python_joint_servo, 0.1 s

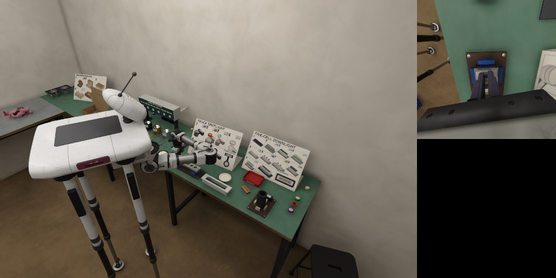R joints 18 88 -95 129 -95 88 162, 494 270 61, 0 0 -100, 77 64 0, 8. Torso joints 668. Base. Camera 99 -1138 1247, 34 75 -57, 91 -42 0
arm.servo_j([0.311, 1.530, -1.655, 2.258, -1.659, 1.534, 2.825])
arm.gripper.move(0.008)
torso.move(0.668)
base.move(0.000, 0.000, 0.000)

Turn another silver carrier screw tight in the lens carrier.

arm.servo_j([0.311, 1.527, -1.653, 2.258, -1.661, 1.538, 2.929])
arm.gripper.move(0.023)
